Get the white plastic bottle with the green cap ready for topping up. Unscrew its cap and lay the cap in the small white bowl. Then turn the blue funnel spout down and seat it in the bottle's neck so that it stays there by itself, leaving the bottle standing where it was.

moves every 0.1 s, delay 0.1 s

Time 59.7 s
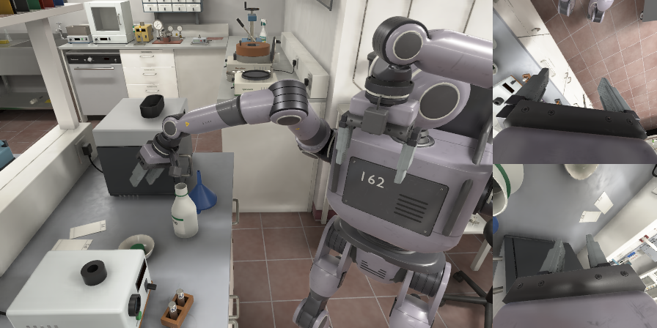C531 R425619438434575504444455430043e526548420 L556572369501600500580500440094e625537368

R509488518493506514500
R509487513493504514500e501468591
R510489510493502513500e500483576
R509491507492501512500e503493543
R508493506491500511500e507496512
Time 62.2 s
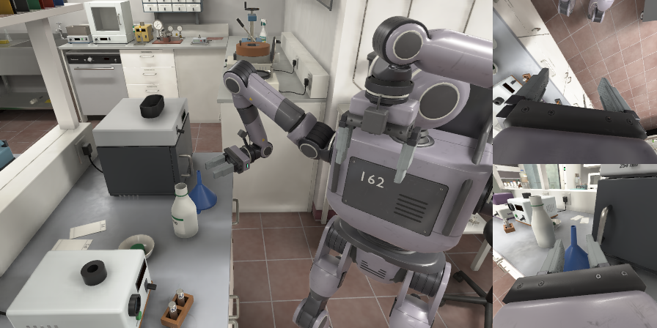C531 R468638469418509444443492582043e493565488 L556572369501600500580500440094e625537368

R499503499495502498500
hold
R500500500
hold
hold
hold
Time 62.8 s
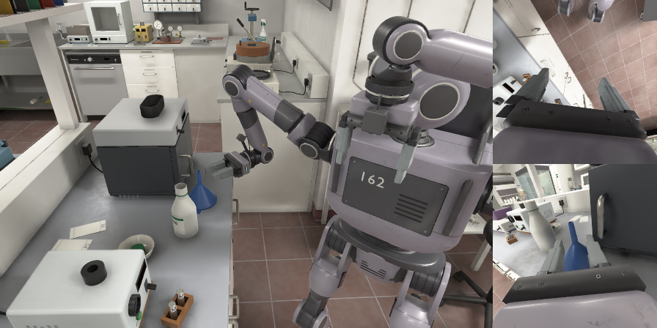C531 R468640469416507446446500584043e493567490 L556572369501600500580500440094e625537368

R497500498
R494501495
R490502492e498500496
R487503490e495502491
R485504488499500500500e496501493
R485504489e498501497
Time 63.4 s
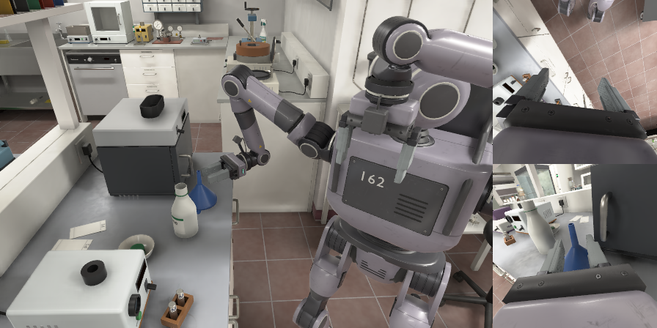C531 R463641465416507446446500584043e492567487 L556572369501600500580500440094e625537368

R487503491e498500497
R489503493e498501496
R492502495e497501494
R495501497e497501493
hold
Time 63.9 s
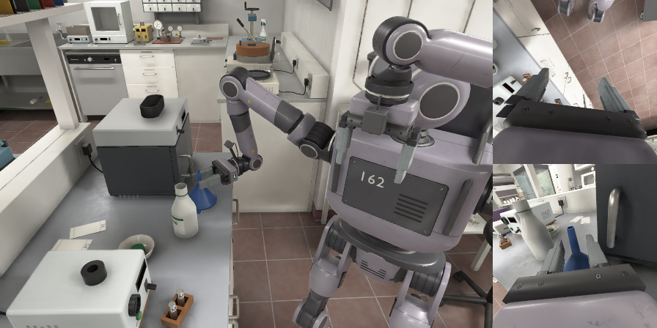C531 R457642461416507446446500584043e491567485 L556572369501600500580500440094e625537368

hold
R500500500
hold
R500500500500500500467
hold
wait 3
